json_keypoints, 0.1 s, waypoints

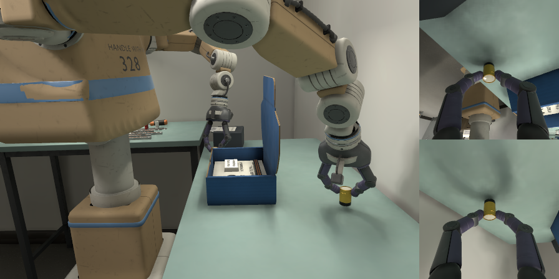R 552 -83 48, 25 43 -87, -87 50 0, 18, tips 0 -16 146, 0 18 146. L 248 297 41, -13 -23 -97, 87 -50 0, 18, tips 0 17 145, 0 -17 146. Base. Camera 313 -687 320, -8 97 -24, 100 7 -5
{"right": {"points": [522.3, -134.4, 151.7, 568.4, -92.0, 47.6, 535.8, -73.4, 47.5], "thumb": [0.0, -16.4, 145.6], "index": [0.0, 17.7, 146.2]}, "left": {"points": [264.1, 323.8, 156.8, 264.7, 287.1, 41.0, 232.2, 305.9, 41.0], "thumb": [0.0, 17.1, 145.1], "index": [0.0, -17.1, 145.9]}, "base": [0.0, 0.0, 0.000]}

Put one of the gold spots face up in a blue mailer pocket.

{"right": {"points": [522.2, -134.5, 169.6, 562.1, -88.5, 65.5, 542.0, -76.9, 65.5], "thumb": [0.0, -1.5, 139.3], "index": [0.0, -5.4, 135.8]}, "left": {"points": [265.0, 314.2, 176.7, 259.6, 280.7, 60.9, 238.7, 292.4, 61.0], "thumb": [0.0, 1.6, 138.5], "index": [0.0, 5.1, 135.9]}, "base": [0.6, -0.7, 0.000]}
